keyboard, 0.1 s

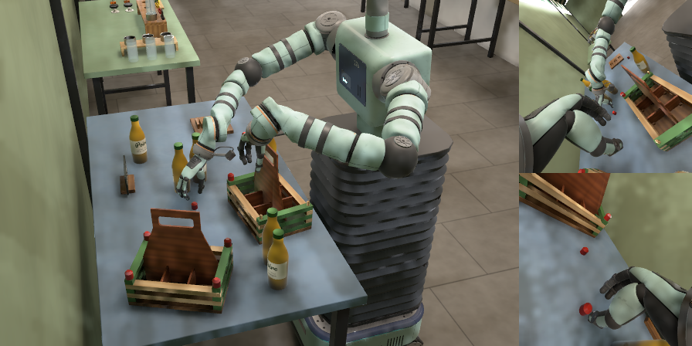R -203 964 1384, 0 100 0, -78 0 -62, 33, tips 13 16 105, 18 62 105, 3 62 105. L -23 755 1214, 0 100 0, 53 1 -84, 34, tips 13 -16 105, 18 -62 106, 4 -63 106. Base. Camera 1019, 0 54 84, 100 1 0

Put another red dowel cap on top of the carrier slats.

R> f8 x1
